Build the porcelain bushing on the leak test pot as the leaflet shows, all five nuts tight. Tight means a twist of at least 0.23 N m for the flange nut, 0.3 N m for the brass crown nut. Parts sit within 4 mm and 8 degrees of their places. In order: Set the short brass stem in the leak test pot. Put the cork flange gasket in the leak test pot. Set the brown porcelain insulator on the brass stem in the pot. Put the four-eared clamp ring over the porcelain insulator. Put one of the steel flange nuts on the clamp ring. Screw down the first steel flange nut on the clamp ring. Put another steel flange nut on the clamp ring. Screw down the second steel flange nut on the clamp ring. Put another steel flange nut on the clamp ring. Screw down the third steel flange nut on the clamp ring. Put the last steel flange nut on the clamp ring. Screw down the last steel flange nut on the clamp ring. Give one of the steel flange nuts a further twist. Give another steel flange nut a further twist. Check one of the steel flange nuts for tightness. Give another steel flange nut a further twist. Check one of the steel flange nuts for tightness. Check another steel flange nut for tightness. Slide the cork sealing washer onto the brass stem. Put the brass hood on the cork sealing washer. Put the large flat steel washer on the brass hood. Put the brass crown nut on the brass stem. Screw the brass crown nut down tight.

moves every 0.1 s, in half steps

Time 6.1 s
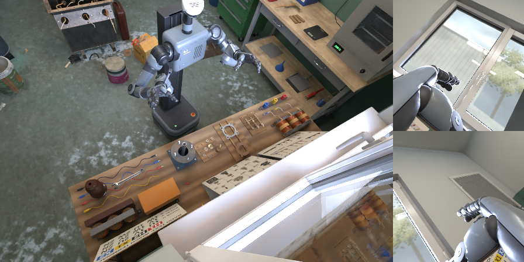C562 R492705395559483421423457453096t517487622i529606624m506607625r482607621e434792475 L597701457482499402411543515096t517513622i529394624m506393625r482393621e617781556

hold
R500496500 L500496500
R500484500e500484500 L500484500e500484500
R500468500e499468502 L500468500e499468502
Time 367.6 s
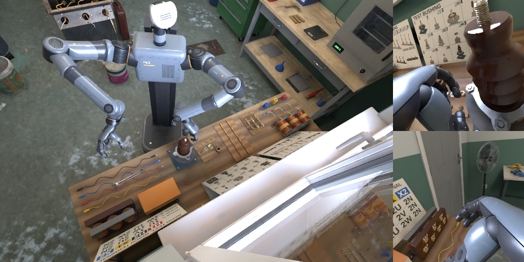C562 R428754348535577447416500445071t517502624i528591625m506591624r487540566e368679432 L529800394490598483410499545012t518473608i526434609m506456575r487459566e575696417

L520500492500534500500
L518500491500536500500
L515502489500536500500
L514502488500534500500
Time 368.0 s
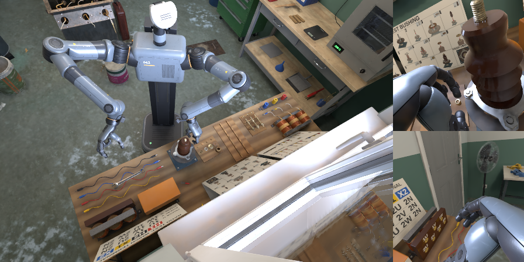C562 R428754348535577447416500445071t517502624i528591625m506591624r487540566e368679432 L533801391486598486426499567012t518473608i526434609m506456575r487459566e581692424

L513502485499534502500e518480527
L511504481499536502500
L506504480500536500500
L504504476500534500500e519498525
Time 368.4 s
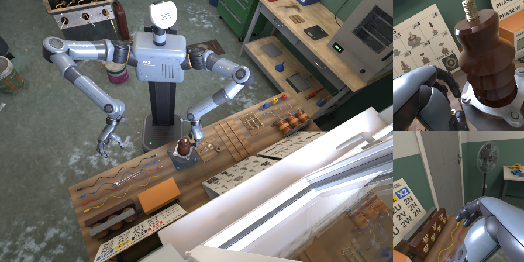C562 R428754348535577447416500445071t517502624i528591625m506591624r487540566e368678431 L534801387483598491446499584012t518473608i526434609m506456575r487459566e584688429

L503506475500534500500e524508529
L502506480500530500500e523512526
L501504484499522502500e520512521
L502502490499512502500e512508514
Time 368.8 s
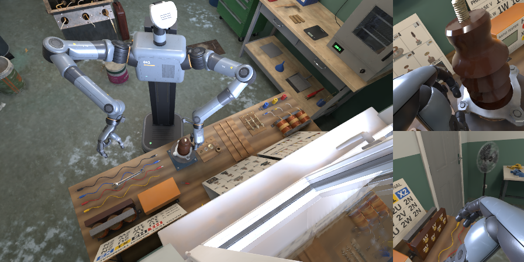C562 R428754348535577447416500445071t517502624i528591625m506591624r487540566e368678431 L535803383481598494464499593012t518473608i526434609m506456575r487459566e589690434

Le504504505
hold
hold
L499500502500492500500
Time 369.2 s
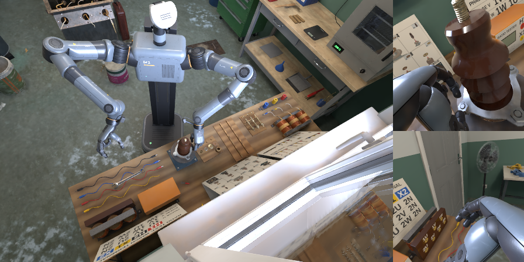C562 R428755348535577447416500445071t517502624i528591625m506591624r487540566e368678431 L535803383481598494464499593012t518473608i526434609m506456575r487459566e590690435

L499502502500482500500
L499504502500474500500
L498504499500470500500
L498504499500468500500
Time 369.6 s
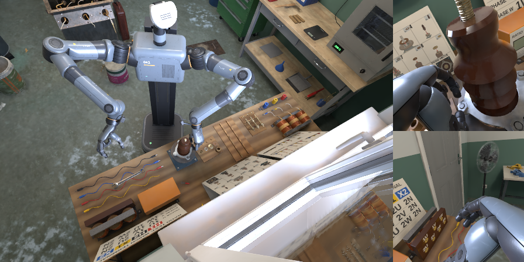C562 R428754348535577447416500445071t517502624i528591625m506591624r487540566e368678431 L535803383483598490446499584012t518473608i526434609m506456575r487459566e588692431

L499504502500468500500
L499504502501468498500
L499504502501468498500
L497504500500468500500
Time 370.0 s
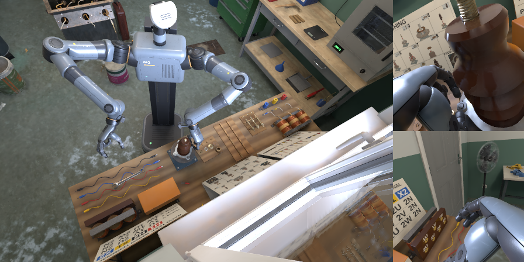C562 R428754348535577447416500445071t517502624i528591625m506591624r487540566e368678431 L535804383486598487427499569012t518473608i526434609m506456575r487459566e585696426

L498506499500468500500
L498504499500468500500
L497504500500468500500
L499504502501472498500
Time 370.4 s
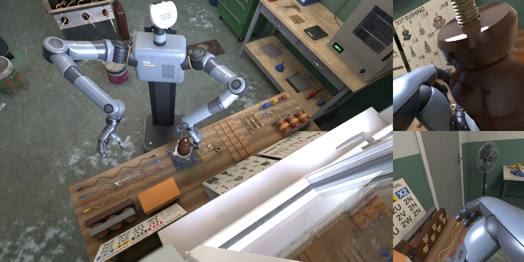C562 R428754348535577447416500445071t517502624i528591625m506591624r487540566e368678431 L534805383489598484413499549012t518473608i526434609m506456575r487459566e581700422

L500502500501480498500
L500502500500490500500
hold
hold
hold
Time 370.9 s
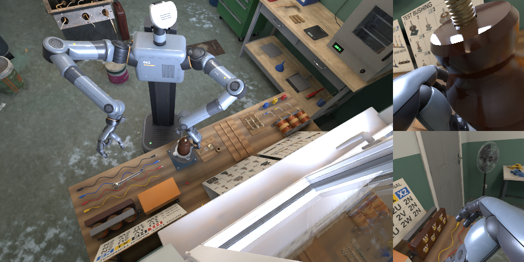C562 R428754348535577447416500445071t517502624i528591625m506591624r487540566e368678431 L534806383490598483410499543012t518473608i526434609m506456575r487459566e580701420

L497500500
L497502500t500497500i500503500
L497502500500498500500t499495500i499505500
L500502500i499505500
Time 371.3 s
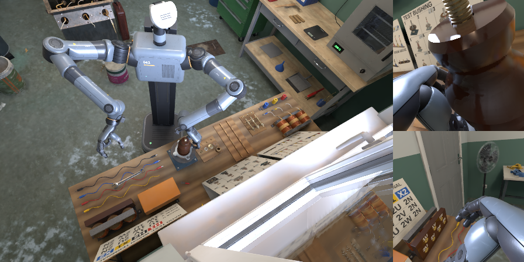C562 R428754348535577447416500445071t517502624i528591625m506591624r487540566e368678431 L534806383491598483409499542007t517470608i525437609m506456575r487459566e579702420

Li500505500
Li499505500
Lt501500499i500504498
Lt502491495i499511493m500500498r500500498
Lt503483491i499517488m500500497r500500497
Lt502485493i499514491
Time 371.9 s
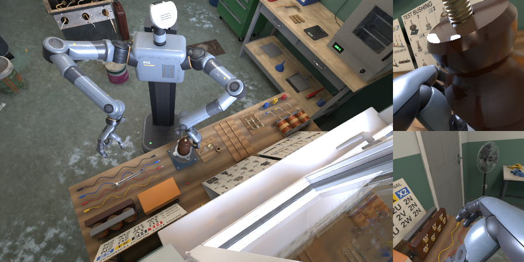C562 R428754347535577447416500445071t517502624i528591625m506591624r487540566e368678431 L534806383491598483409499542004t517469607i525441609m506456573r487459565e579702420

Lt502486493m500500497r500500497
Lt503484492i499516489m500500497r500500497
Lt503482491i499518488m500500497
Lt503481490i499518487m500500497r500500497
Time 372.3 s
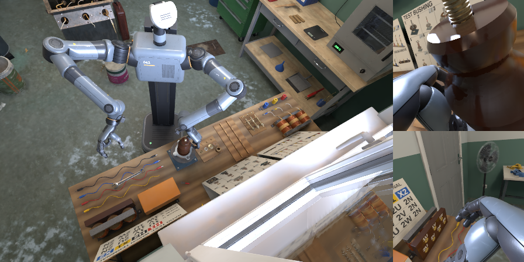C562 R428754347535577447416500445071t517502624i528591625m506591624r487540566e368678431 L534806383491598483409499542003t517468607i525441609m506456569r487459561e579702420

L499500502498504499500t503479489i498521486m500500497
L499500502498516499500m500500497r500499497
L500500500500528500500
L500502500502534501500m500500497r500499498
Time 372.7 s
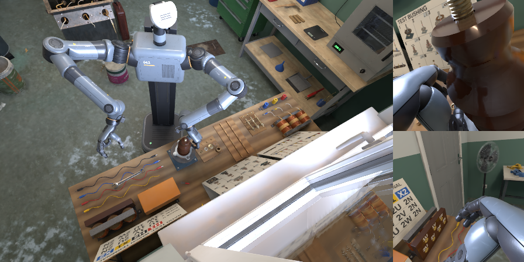C562 R428754347535577447416500445071t517502624i528591625m506591624r487540566e368678431 L534806383489598484414499551003t518468607i525441609m506456566r487458558e580701421

L500502500500534500500
L500502500500522500500
hold
hold
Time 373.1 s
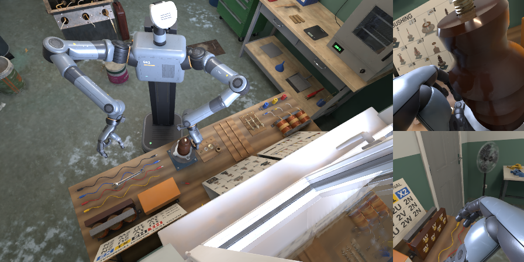C562 R428754348535577447416500445071t517502624i528591625m506591624r487540566e368678431 L534806383487598486423499564003t518468607i525441609m506456564r487458557e583699424

L498502499500514500500e500490503
L498502499500524500500
L498502499500518500500
hold
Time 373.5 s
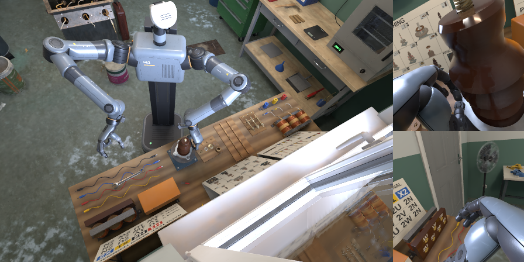C562 R428754348535577447416500445071t517502624i528591625m506591624r487540566e368679431 L534806383485598487430499571004t518468607i525441609m506456564r487458557e583697425

hold
L498500499500500500500
hold
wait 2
L500500500500500500500
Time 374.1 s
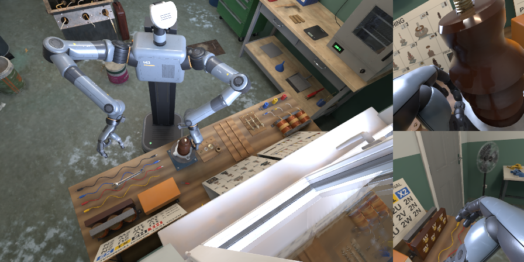C562 R428754348535577447416500445071t517502624i528591625m506591624r487540566e368679432 L534806383485598487429499571003t518468608i525441609m506456564r487458557e583697425

hold
hold
hold
Lt501479489m500499500r500499500
L497500501500498500500t500490495i499511494
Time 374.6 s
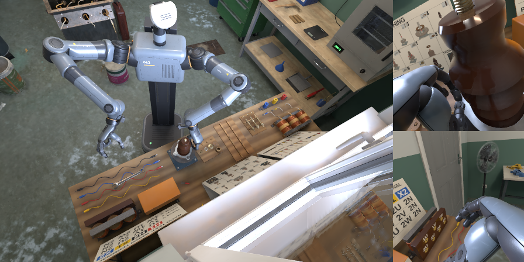C562 R428754348535577447416500445071t517502624i528591625m506591624r487540566e368679432 L534806383485598487429499570004t518468608i525441610m506456564r486458557e583697425

L497502501498494499500t500501500i500501500m500501500r500501500
L497502501498492499500i500499500m500501500r500501500
L497502501500490500500t500502500i500498500
L499502502500490500500t500503500i500497500
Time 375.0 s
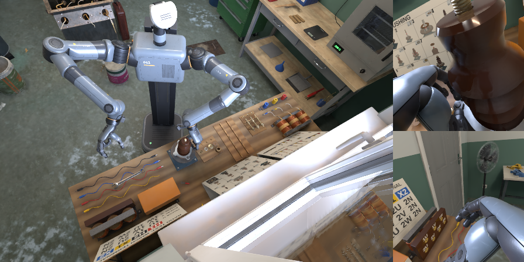C562 R428754348535577447416500445071t517502624i528591625m506591624r487540566e368679432 L534806382486598485424499565006t518470607i525439610m506456564r487458557e582698423

L499502502501490498500t500504500i500497500
Li500494499m500500505r500501504
L500500500i500496499m500500506r500501505
Lm500499507r500501505
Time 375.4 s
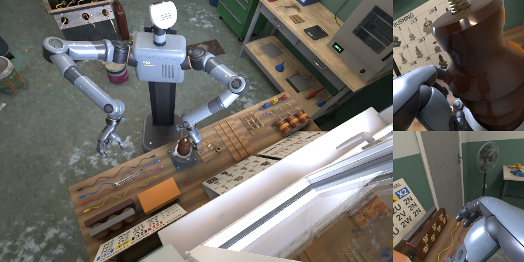C562 R428754347535577447416500445071t517502624i528591625m506591624r487540566e368679432 L534806383488598486422499562012t518473607i526434609m506457569r487459561e581699422

Lm500500506r500500506
Lm500500505r500500505
hold
L500496500
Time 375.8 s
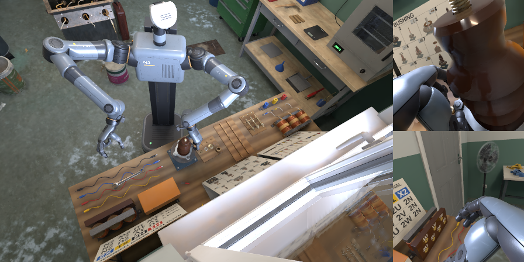C562 R428754348535577447416500445071t517502624i528591625m506591624r487540566e368679432 L534806383488598485422499562012t518473607i526434609m506456574r487459566e581699422

L505484503m500500501
L513474509t500501500i500499500
L537474521500494500500
L559484531500488500500t500503500i500497500
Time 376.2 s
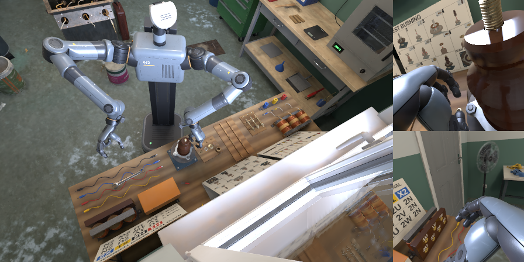C562 R428755347535577447416500445071t517502624i528591625m506591624r487540566e368679432 L539801386488598485420499560013t517474607i526433609m506456575r487459566e585695427

L574512537501478498500t500505500i501495500
L579536538503470500500t500503500i500498500
L579548538504466498500t500506500i501495500
L580548536502464497500t500503500i500497500
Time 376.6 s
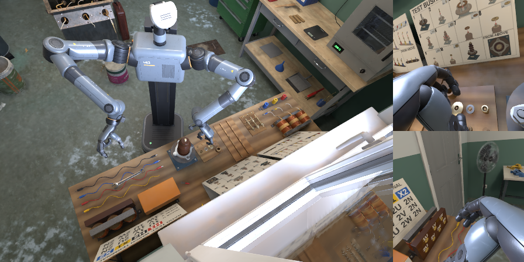C562 R428754348535577447416500445071t517502624i528591625m506591624r487540566e368679432 L557809394493599485409499540021t517480607i526428609m506456575r487459566e592697435

L579548538502464497500t500504500i501496500e511518512
L577548536504466498500
L569548531504472498500
L558548521503478500500
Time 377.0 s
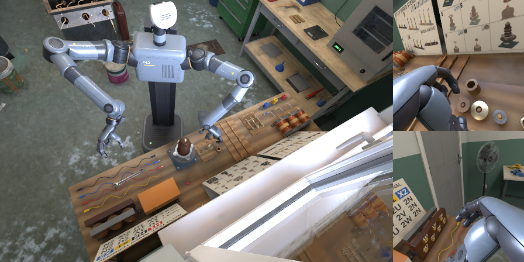C562 R428754348535577447416500445071t517502624i528591625m506591624r487540566e368679432 L573820401497599486402500518025t517482607i527425609m506456575r487459566e594702438

L539544507501488498500
L520536499
L507518497
L501504498
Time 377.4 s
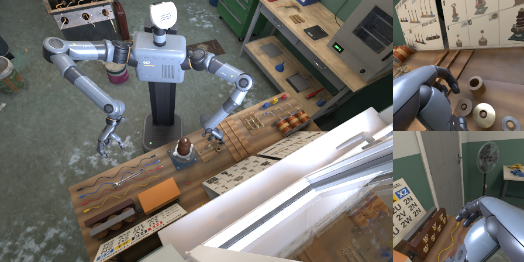C562 R428755347535577447416500445071t517502624i528591625m506591624r487540566e368679432 L577826401498599486401501515025t517482607i527425609m506456575r487459566e594706437

hold
hold
L504508501
L508516499
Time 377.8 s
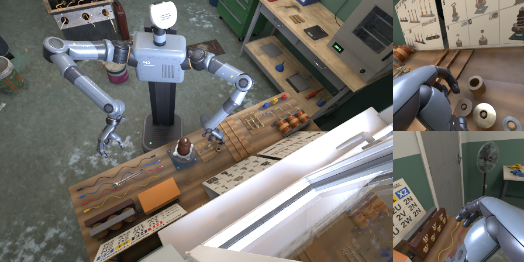C562 R428754348535577447416500445071t517502624i528591625m506591624r487540566e368679432 L578827401499599486401501515025t517482607i527425609m506456575r487459566e594706436

L507520497500500503500
L504518498
L503516500
L502514501
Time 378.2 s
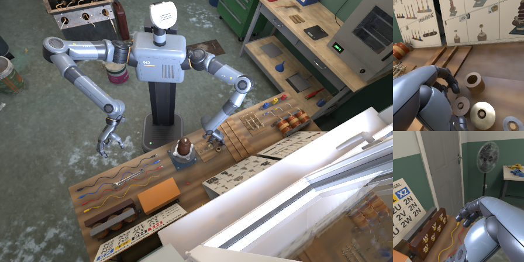C562 R428754348535577447416500445071t517502624i528591625m506591624r487540566e368679432 L579831401497599486401499515025t517482607i527425609m506456575r487459566e593709435

hold
hold
Lt500497500i500503500
L500500500t500495500i500505500
hold
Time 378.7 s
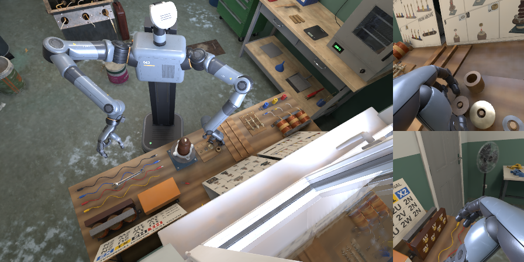C562 R428754348535577447416500445071t517502624i528591625m506591624r487540566e368679432 L579832401497599486401499515022t517480607i526428609m506456575r487459566e593709435

Lt500497500i500505500
Lt500498500i500505500
Li500505500
Lt500502500i500501500
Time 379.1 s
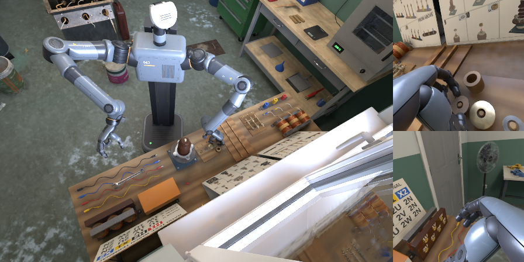C562 R428754348535577447416500445071t517502624i528591625m506591624r487540566e368679432 L579832401497599486401499515016t517477608i526433609m506456575r487459566e593709435

Lt500499500i500502499m500500498r500500499
Lt500498499m500500497r500500497
Lt501496499i500503499
Lm500500497r500500497
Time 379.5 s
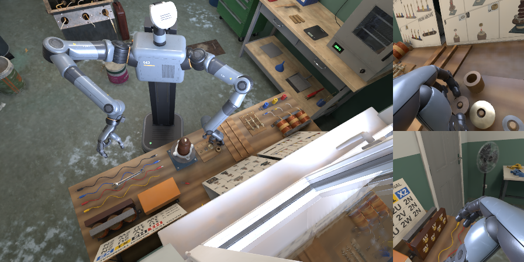C562 R428754348535577447416500445071t517502624i528591625m506591624r487540566e368679432 L578832401497599486401499515016t517477607i526433609m506456572r487459564e593709435

Li500504499m500500497r500500497
Lm500500497
L500500500t500498499m500500497r500499498
L500494500
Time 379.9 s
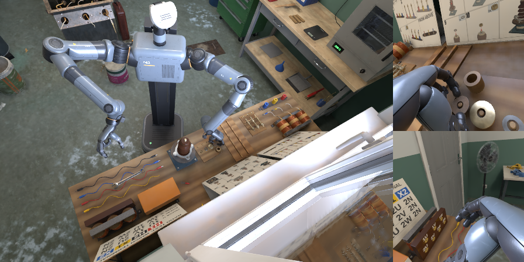C562 R428754348535577447416500445071t517502624i528591625m506591624r487540566e368679432 L578831401497599486401499515015t518476608i526433609m506456569r487459561e593709435

L500484500
L500472500
L498460499
L485444497500502500500
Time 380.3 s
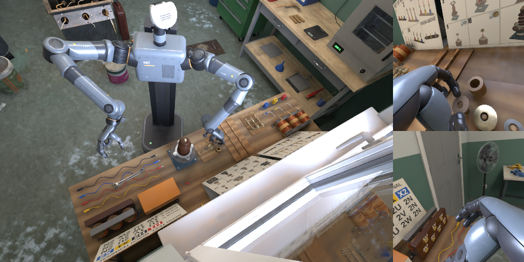C562 R428754347535577447416500445071t517502624i528591625m506591624r487540566e368679432 L578826401497599486401499515015t517476607i526433609m506456568r487458560e594705438

L471428492500506500500e507456522
L456422486500510500500e503456517
L444422483500514500500e497460508
L439422482500514500500e495466507
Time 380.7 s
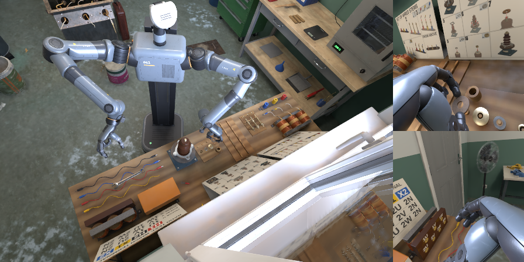C562 R428754348535577447416500445071t517502624i528591625m506591624r487540566e368679431 L569809398496599486402499522015t517476607i526433609m506456568r487458560e595696442

L438422484500514500500
L438422484501516498500
L438422484501516498500
L438422484500514500500
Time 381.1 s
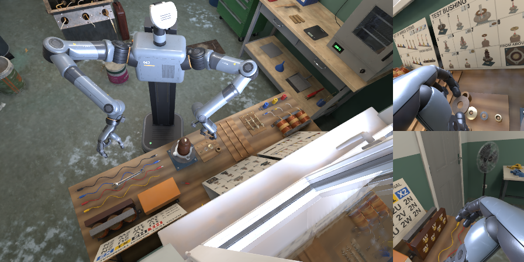C562 R428754348535577447416500445071t517502624i528591625m506591624r487540566e368679432 L556792395495599487406500533015t517476607i526433609m506456568r487458560e594690443

L439422482500514500500
L438422481500514500500
L438424481500514500500
L439424482500514500500e480464486
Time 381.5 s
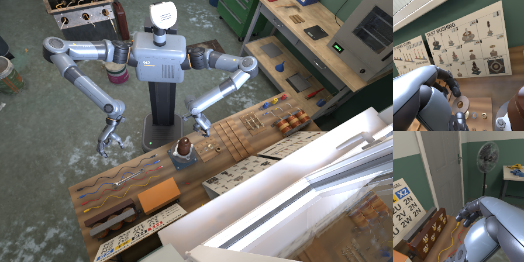C562 R428754348535577447416500445071t517502624i528591625m506591624r487540566e368679432 L542775391494599487409500542015t517476607i526433609m506456568r487458560e591684441

L440428481500514500500
L442446472499512502500
L447470463502508501500
L460492463
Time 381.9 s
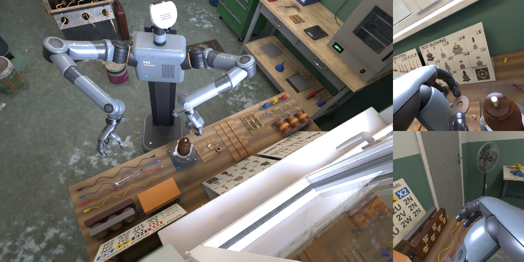C562 R428754348535577447416500445071t517502624i528591625m506591624r487540566e368679431 L530763385493599488413500550015t517476607i526433609m506456568r487458560e585679435

L473504469
L487506484
hold
hold
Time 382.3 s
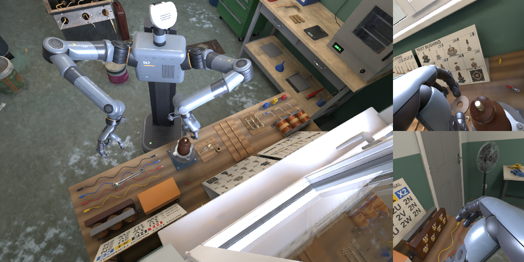C562 R428755347535577447416500445071t517502624i528591625m506591624r487540566e368679432 L526764381493599488413500550015t517476607i526433609m506456568r487458560e581679430

hold
L489504488500500497500
L479508474499500494500
L478512472499500494500
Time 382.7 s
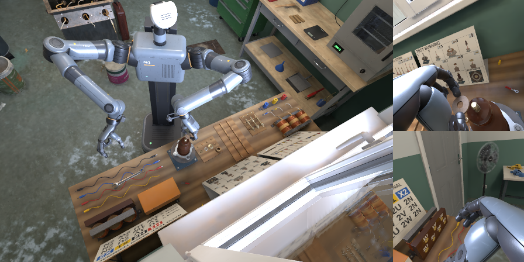C562 R428754348535577447416500445071t517502624i528591625m506591624r487540566e368679432 L524764378495599488413501550015t517476607i526433609m506456568r487458560e578679427

L482514480501500496500
L491510492500500497500
hold
hold
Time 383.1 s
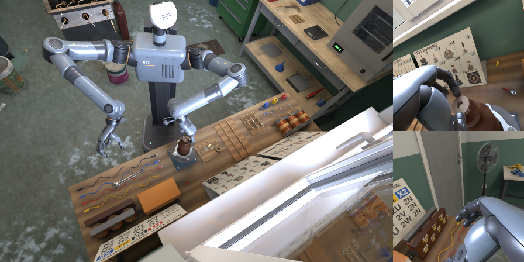C562 R428755347535577447416500445071t517502624i528591625m506591624r487540566e368679432 L521767376497599488414504550015t517476607i526433609m506456568r487458560e574680423

hold
hold
L498504499
L498508499501500498500
